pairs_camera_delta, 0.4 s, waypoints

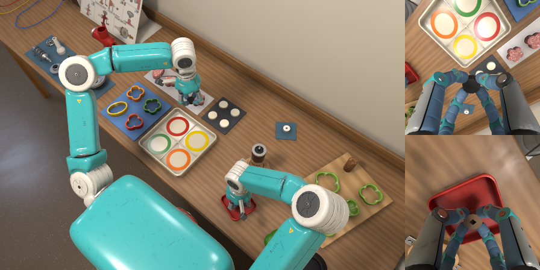R 123 229 1174, 6 51 86, -77 -52 37, 20, tips 0 -15 123, 17 0 123, 0 18 123, -17 0 123. L -41 -122 1142, 6 50 86, -78 -51 35, 20, tips 0 15 123, 17 0 122, 0 -18 123, -16 0 123. Base. Camera 1166, -6 -51 -86

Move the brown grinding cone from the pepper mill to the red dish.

R: position x=+0 y=+5 z=+8 grip=-14 thumb thumb_x=+0 thumb_y=+12 thumb_z=-6 index index_x=-13 index_y=+3 index_z=-6 middle middle_x=+1 middle_y=-16 middle_z=-8 ring ring_x=+14 ring_y=+3 ring_z=-7 | L: grip=-15 thumb thumb_x=+0 thumb_y=-9 thumb_z=-5 index index_x=-14 index_y=-1 index_z=-7 middle middle_x=+2 middle_y=+16 middle_z=-8 ring ring_x=+13 ring_y=-1 ring_z=-6 | base forward=+0 left=+0 turn_left=+0.0
